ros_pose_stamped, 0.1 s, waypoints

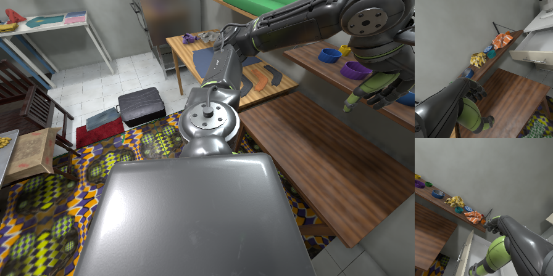R 440 -160 1335, 36 23 -91, 87 28 41, 90, tips 15 -6 124, 21 99 125, 4 99 125, -13 100 122, -28 98 106. L 404 291 1209, 16 -2 -99, -99 -4 -15, 45, tips 15 -16 124, 21 -77 126, 4 -77 126, -13 -77 122, -28 -79 109. Base. Head 86 55. Camera 28 73 1427, 4 57 -82, 100 -7 0
right_pose: {position: {x: 0.4396, y: -0.1603, z: 1.3351}, orientation: {x: 0.565, y: 0.796, z: 0.199, w: 0.082}}
right_gripper: {position: 0.0903}
right_thumb: {thumb_x: 0.0146, thumb_y: -0.0059, thumb_z: 0.1241}
right_index: {index_x: 0.0209, index_y: 0.0992, index_z: 0.1252}
right_middle: {middle_x: 0.0038, middle_y: 0.0994, middle_z: 0.1252}
right_ring: {ring_x: -0.0128, ring_y: 0.0999, ring_z: 0.1216}
right_little: {little_x: -0.0282, little_y: 0.0982, little_z: 0.1056}
left_pose: {position: {x: 0.4043, y: 0.2907, z: 1.2085}, orientation: {x: -0.717, y: 0.692, z: -0.065, w: 0.045}}
left_gripper: {position: 0.0454}
left_thumb: {thumb_x: 0.0150, thumb_y: -0.0164, thumb_z: 0.1243}
left_index: {index_x: 0.0211, index_y: -0.0771, index_z: 0.1258}
left_middle: {middle_x: 0.0038, middle_y: -0.0766, middle_z: 0.1255}
left_ring: {ring_x: -0.0126, ring_y: -0.0773, ring_z: 0.1218}
left_little: {little_x: -0.0275, little_y: -0.0791, little_z: 0.1089}
base: {forward: 0.0000, left: 0.0000, turn_left: 0.000}
head: {pan: 1.499, tilt: 0.960}

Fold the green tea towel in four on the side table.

right_pose: {position: {x: 0.4398, y: -0.1608, z: 1.3347}, orientation: {x: 0.566, y: 0.797, z: 0.193, w: 0.080}}
right_thumb: {thumb_x: 0.0154, thumb_y: -0.0069, thumb_z: 0.1242}
right_middle: {middle_x: 0.0039, middle_y: 0.0995, middle_z: 0.1250}
right_ring: {ring_x: -0.0127, ring_y: 0.0991, ring_z: 0.1216}
right_little: {little_x: -0.0284, little_y: 0.0991, little_z: 0.1054}
left_pose: {position: {x: 0.3957, y: 0.3131, z: 1.1963}, orientation: {x: -0.729, y: 0.681, z: -0.056, w: 0.045}}
left_gripper: {position: 0.0450}
left_thumb: {thumb_x: 0.0134, thumb_y: -0.0160, thumb_z: 0.1241}
left_index: {index_x: 0.0216, index_y: -0.0776, index_z: 0.1258}
left_middle: {middle_x: 0.0041, middle_y: -0.0761, middle_z: 0.1254}
left_ring: {ring_x: -0.0127, ring_y: -0.0772, ring_z: 0.1216}
left_little: {little_x: -0.0277, little_y: -0.0789, little_z: 0.1091}
base: {forward: -0.0003, left: 0.0008, turn_left: 0.000}
head: {pan: 1.497, tilt: 0.960}
